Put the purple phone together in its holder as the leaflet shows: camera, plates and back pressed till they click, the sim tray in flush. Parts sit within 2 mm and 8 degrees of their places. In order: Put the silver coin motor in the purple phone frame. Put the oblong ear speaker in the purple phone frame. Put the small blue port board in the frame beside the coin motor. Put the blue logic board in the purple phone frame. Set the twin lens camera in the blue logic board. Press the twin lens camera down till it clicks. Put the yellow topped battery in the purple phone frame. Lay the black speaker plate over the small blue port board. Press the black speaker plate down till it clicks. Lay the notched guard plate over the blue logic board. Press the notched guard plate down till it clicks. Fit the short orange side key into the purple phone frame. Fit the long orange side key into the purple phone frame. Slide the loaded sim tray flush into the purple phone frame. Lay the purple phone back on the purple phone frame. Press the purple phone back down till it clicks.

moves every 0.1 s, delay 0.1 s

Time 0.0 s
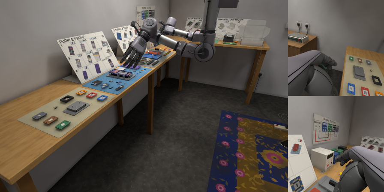C528 R535563670452579539523468592096t515488623i526605624m505606625r484606622l460602603e619554587 L475562467434575501495495600096t515512623i526395624m505394625r484394622l460398603e578554470

hold
B500503503
B500510512
B500520523
B500529535
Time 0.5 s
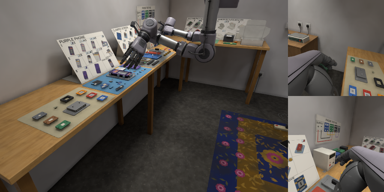C528 R531563666452579538520468593096t515488623i526605624m505606625r484606622l460602603e618554585 L475562462434575499493495600096t515512623i526395624m505394625r484394622l460398603e578554468

B500538546
B500547556
B499554563
B498559569
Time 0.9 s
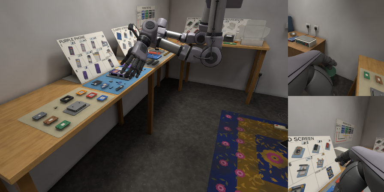C528 R504563638447579530507468595096t515488623i526605624m505606625r484606622l460602603e603554572 L478562427434575490479495598096t515512623i526395624m505394625r484394622l460398603e579554450

B498563575
B498566579
B497566579
B497567580
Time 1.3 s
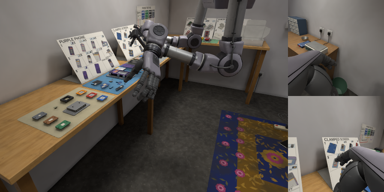C528 R467563578441579516483468593096t515488623i526605624m505606625r484606622l460602603e578554536 L496562369439575474455494589096t515512623i526395624m505394625r484394622l460398603e589554413

B497563575
B498559571
B499554565
B499550559
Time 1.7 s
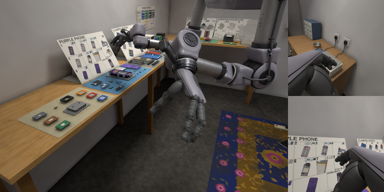C528 R451563529439579505465468588096t515488623i526605624m505606625r484606622l460602603e569554513 L519562329445575463439494579096t515512623i526395624m505394625r484394622l460398603e600554393

B499542549
B500533539
B500523528
B500513516
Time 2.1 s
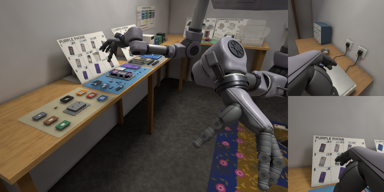C528 R445563491439579496454468583096t515488623i526605624m505606625r484606622l460602603e564554490 L540562302451575455429495570096t515512623i526395624m505394625r484394622l460398603e613554376

hold
hold
hold
hold
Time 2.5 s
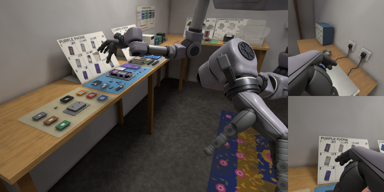C528 R445563488439579495452468582096t515488623i526605624m505606625r484606622l460602603e563554486 L543562300452575455427495568096t515512623i526395624m505394625r484394622l460398603e615554373

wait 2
Rm500496500
Rm500476497r501484501l501495502
Rm500449480r504456492l506472506
Ri500499500m500445456r505438465l512443490
Rm500466457r503453448l511443461
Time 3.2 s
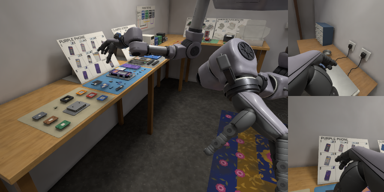C528 R445563487439579495452468582089t515488623i526605624m505579621r486587622l462593607e563554486 L543562300452575454427495568096t515512623i526395624m505394625r484394622l460398603e615554373

Rm500488473r501479457l506467454
Rl501493470
Rm500499495r500500492l499501489
R501500501t500501500i500496501l500500495
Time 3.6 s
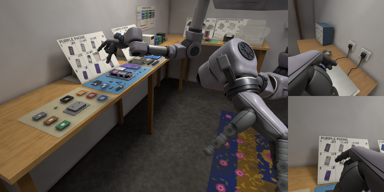C528 R445563487439579495452468582071t515488623i526604624m505544578r489540569l473538564e563554486 L543562300452575454427495568096t515512623i526395624m505394625r484394622l460398603e615554373

R511504511502499496500t500504501i499491501
R523509525505498492500t500507501i499489501
R531511534506496489500t500509501i499489500
R532511534506496488500t500511501i499490495
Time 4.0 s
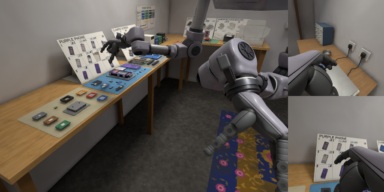C528 R450565492444582497449469580063t515492624i525596626m505544575r489540566l473537560e567554491 L543562300452575454427495568096t515512623i526395624m505394625r484394622l460398603e615554373

R531511533507497489500t500511497i499489490
R531512533507497489500t500511492i499490486
R532512534506497488500t500511488i499491489
R531512535506497488500t500510487i500497494
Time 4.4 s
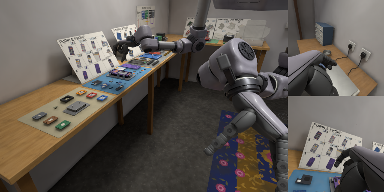C528 R464570507458591502440471574041t515506622i524581616m505544575r489540566l473537560e576549510 L543562300452575455427495568096t515512623i526395624m505394625r484394622l460398603e615554373

R531512534507497488500t500509491i500496498
R532512534507496488500t500506499i499494498m500500499r500500499l500500499
R531512533506496489500t500498500i500499500r500500499l500501500
R531512533506497489500t500500499i500499500r500501500
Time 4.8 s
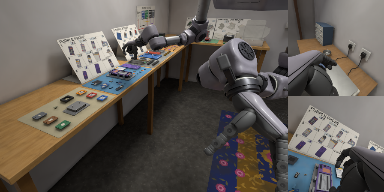C528 R478576521474596509431475568026t515518610i523574609m505544574r489540566l473537559e584537532 L543562300452575455427495568096t515512623i526395624m505394625r484394622l460398603e615554373

R520508522504498492500t500501498i500501501r500500501
R508503509
R501500501t500502499l500499500
hold
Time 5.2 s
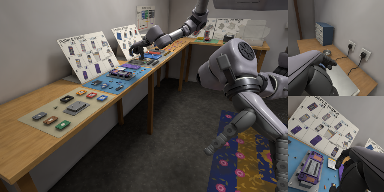C528 R488579531484598514427479565025t515518609i523573610m505544574r489540566l473538560e586524546 L543562300452575455427495568096t515512623i526395624m505394625r484394622l460398603e615554373

hold
hold
R498499504500501500500t500503500i500497500
R496498511500502501500t500506500i499493500
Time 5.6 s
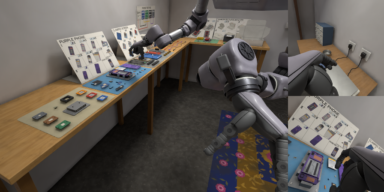C528 R488579531485598513427479565024t516519608i523573610m505544574r489540567l473537560e586524546 L543562300452575454427495568096t515512623i526395624m505394625r484394622l460398603e615554373

R493501522502504504500t500509500i499491500
R491507530503506508500t500510500i499489500
R489511534505507512500i500495500
R488513536506507512500t500505500i500496499
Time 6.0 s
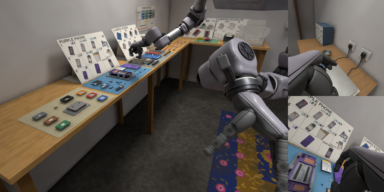C528 R484580541478596518433472569009t516529608i522562610m505544574r489540567l473537560e583520550 L543562300452575455427495568096t515512623i526395624m505394625r484394622l460398603e615554373

R487519538502507507500t500496500r500500499
R486524539496507501500t500496499i499495498m500500499r500500498l500501499
R486525536493507496500t500498500i500499500m500500501r500500499l500501500
R488526530491506493500t500504500
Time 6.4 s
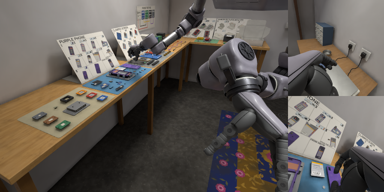C528 R478591560475595519444470577008t516528608i522558609m505544573r489540565l473538559e578522549 L543562300452575455427495568096t515512623i526395624m505394625r484394622l460398603e615554373

R491526521489505490500r500500501l500500501
R493527517488505488500t500502500i500499500m500500499l500499500
R494528513488505489500t501503498i500496498m500500497r500501498l500500498
R496528509491505491500t500499500i500500501m500499500r500500501l500499500
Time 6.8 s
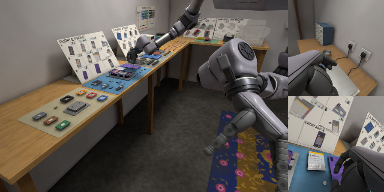C528 R475601567489599505446489584004t516532608i522559609m505544574r489540566l473538560e572524548 L543562300452575454427495568096t515512623i526395624m505394625r484394622l460398603e615554373

R498523504494503495500t500501501i500502501m500500501r500500501
R499517501497502498500l500500501
Rt500501500
R500503500
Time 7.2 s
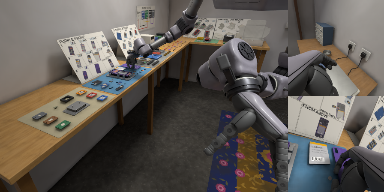C528 R475610568495600497450500586004t516533609i522560610m505544574r489540566l473537560e566530542 L543562300452575454427495568096t515512623i526395624m505394625r484394622l460398603e615554373

hold
hold
R498502499
R496506498500501500500
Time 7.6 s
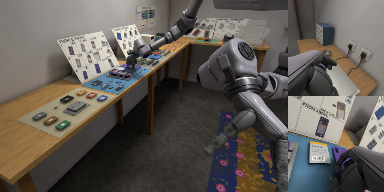C528 R474611568495600498450500586004t516533608i522560610m505544574r489540566l473538559e565531541 L543562300452575454427495568096t515512623i526395624m505394625r484394622l460398603e615554373

R497508498
R499507499
R500505500
R499503500
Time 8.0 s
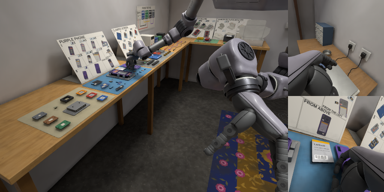C528 R474613567495600498450500587004t516533608i522560610m505544574r489540566l473538559e564533538 L543562300452575454427495568096t515512623i526395624m505394625r484394622l460398603e615554373

hold
hold
Rt500501500i500498500
Rt500505500i500495500
hold
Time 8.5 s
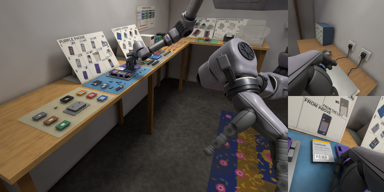C528 R473614567495600498450500587003t516533608i522559610m505544574r489540566l473538559e564534537 L543562300452575454427495568096t515512623i526395624m505394625r484394622l460398603e615554373

Ri500495500
Rt500499500i500499499
R501501500t500502498i500497497m500500498r500500498l500500499
Rt501503498i500497497m500500497r500500497l500500497
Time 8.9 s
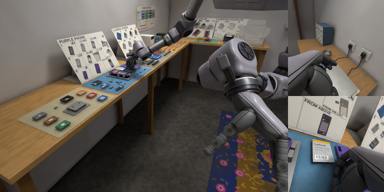C528 R473614568495600498450499587000t516536609i522555610m505544574r489540566l473538559e564533538 L543562300452575454427495568096t515512623i526395624m505394625r484394622l460398603e615554373

Ri500496498m500500497
Ri500496499m500500497r500500497
Rm500500497r500500497l500500498
Rm500500497l500500498
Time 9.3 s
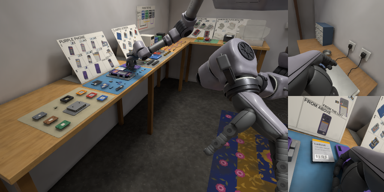C528 R474614567495600498450500587000t516536608i522555609m505544571r489540563l473538557e564533538 L543562300452575454427495568096t515512623i526395624m505394625r484394622l460398603e615554373

Rm500500497r500500497l500500498
R500499500m500500497l500501498
R500497500
R500490499500499501500t500504498m500500497r500501498l500501498
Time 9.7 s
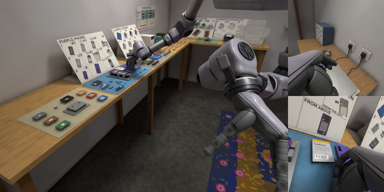C528 R474614567495600498450500587000t516536608i522555610m505544567r489540559l473538554e564533538 L543562300452575454427495568096t515512623i526395624m505394625r484394622l460398603e615554373

R500482497501498502500
R500476492504496504500
R500473484507495508500
R501477477509495511500
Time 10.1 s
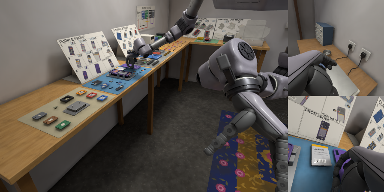C528 R473607566492600500448496585000t515536608i522555610m505544564r488541558l473539552e567529542 L543562300452575455427495568096t515512623i526395624m505394625r484394622l460398603e615554373

R501484471509495513500
R500493462506494510500
R499498455503492505500
R497500454500492500500
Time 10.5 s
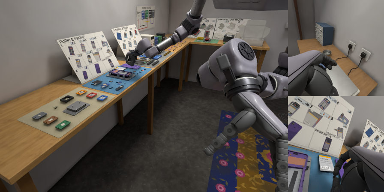C528 R473599552476596511442476578000t515536608i522555610m505544564r488541558l473539552e577534537 L543562300452575454427495568096t515512623i526395624m505394625r484394622l460398603e615554373

R497501457497493496500
R496503464494494491500
R496505469493494487500
R496506470493494487500
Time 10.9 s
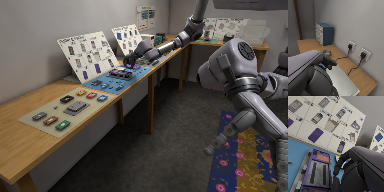C528 R472600534483598504433486573000t515536608i522555610m505544564r488541558l473539552e575540529 L543562300452575454427495568096t515512623i526395624m505394625r484394622l460398603e615554373

R497508472494495489500
R498510480497496494500
R499510490499498498500
R500507496500499499500
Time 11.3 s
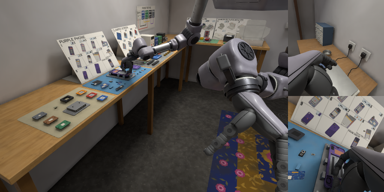C528 R471603525495600497428499569000t515536608i522555610m505544564r488541558l473539552e572544523 L543562300452575454427495568096t515512623i526395624m505394625r484394622l460398603e615554373

hold
hold
hold
hold
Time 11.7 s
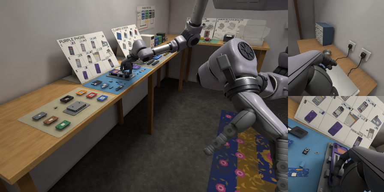C528 R471605524496600497427500568000t515536608i522555610m505544564r488541558l473539552e571545521 L543562300452575454427495568096t515512623i526395624m505394625r484394622l460398603e615554373

hold
R500500501
R500500502
hold
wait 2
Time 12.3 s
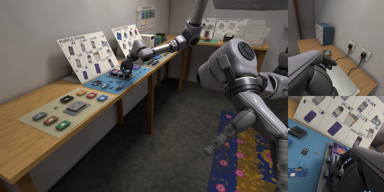C528 R471605524496600497427500568000t515536608i522555610m505544564r488541558l473539552e571544522 L543562300452575454427495568096t515512623i526395624m505394625r484394622l460398603e615554373

R500501500
R499502500
R499503499
Rt502503499i500497498r500501500l500501500
R500502500t501501500i500499500
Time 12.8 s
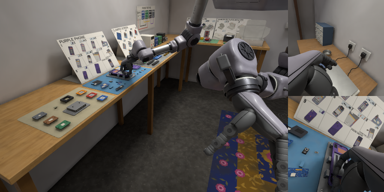C528 R470606524496600497427500568000t515536608i522555610m505544564r488541558l473539552e571545521 L543562300452575454427495568096t515512623i526395624m505394625r484394622l460398603e615554373

Rt500499500i500501500r500499500l500499500
R500500500r500499500l500499500
Rt499498500i500502500
Rt500498500i501504500m500499504r500500503l500499503
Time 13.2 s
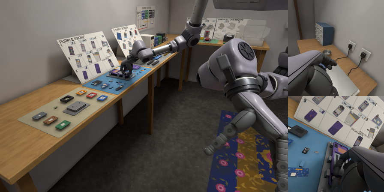C528 R470606524496600497427499568000t515535608i522556610m505544564r488541558l473539552e571545521 L543562300452575454427495568096t515512623i526395624m505394625r484394622l460398603e615554373

Rt500499500m500500506r500499506l500499505
Ri500502500m500500506
Rm500500506r500500505l500500504
Rr500500503
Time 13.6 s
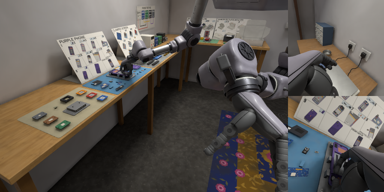C528 R470606524496600497427499568003t515534608i522559610m505544570r489540563l473538557e571545521 L543562300452575454427495568096t515512623i526395624m505394625r484394622l460398603e615554373

Rm500500503l500500502
hold
hold
R499493500500497500500
R496486500501494501500
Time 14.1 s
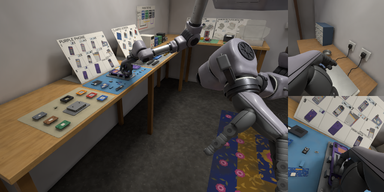C528 R470606524496600496427500568002t515534608i522559610m505543574r489540566l473538559e571545521 L543562300452575454427495568096t515512623i526395624m505394625r484394622l460398603e615554373

R490484499503490504500
R483487497505488507500
R479491497506487507500
R476494498507486506500
